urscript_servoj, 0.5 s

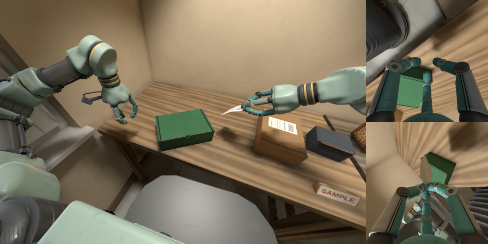R joints 92 52 -78 110 -91 60 33, 525 -94 217, 30 73 -62, -92 5 -39, 0, tips 0 -6 146, 7 4 146, -7 3 146. L joints 95 68 -75 116 -130 135 78, 396 365 150, 0 -1 -100, 20 98 -1, 29, tips 0 22 147, 20 -11 147, -20 -11 147. Torso joints 257. Base. Camera 100 29 496, 69 20 -70, 29 -96 0
servoj([1.6088, 0.9096, -1.3548, 1.9208, -1.5880, 1.0464, 0.5763]) # right
rq_move(255) # right
set_thumb([0.000, -0.006, 0.146]) # right
set_index([0.007, 0.004, 0.146]) # right
set_middle([-0.007, 0.003, 0.146]) # right
servoj([1.6607, 1.1890, -1.3112, 2.0258, -2.2648, 2.3621, 1.3606]) # left
rq_move(203) # left
set_thumb([0.000, 0.022, 0.147]) # left
set_index([0.020, -0.011, 0.147]) # left
set_middle([-0.020, -0.011, 0.147]) # left
set_torso([0.257])
set_base([0.000, 0.000, 0.0000])

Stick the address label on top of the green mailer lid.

servoj([1.6108, 0.9060, -1.3560, 1.9236, -1.5936, 1.0460, 0.5839]) # right
set_thumb([0.000, 0.000, 0.143]) # right
set_index([-0.001, -0.001, 0.141]) # right
set_middle([0.003, -0.002, 0.140]) # right
servoj([1.6595, 1.1944, -1.3102, 2.0268, -2.2636, 2.3590, 1.3577]) # left
rq_move(202) # left
set_thumb([0.000, 0.022, 0.146]) # left
set_index([0.020, -0.012, 0.147]) # left
set_middle([-0.019, -0.011, 0.146]) # left
set_base([0.053, -0.078, 0.2495])
